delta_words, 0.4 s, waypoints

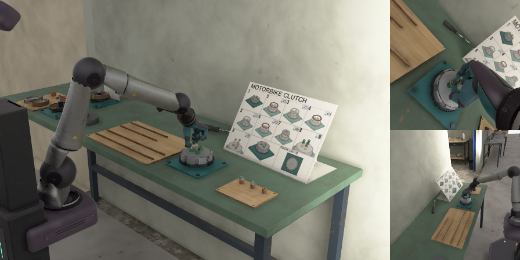R -8 718 1698, 0 100 0, 50 0 87, 5, tips 17 33 106, 18 60 108, 6 44 67, -10 42 59, -22 41 53. Base. Camera 787, 0 36 93, 100 0 0

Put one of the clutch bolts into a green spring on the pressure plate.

R down 2 close 3t500502499i500496499m500500500r500500500l500500500 B500500500
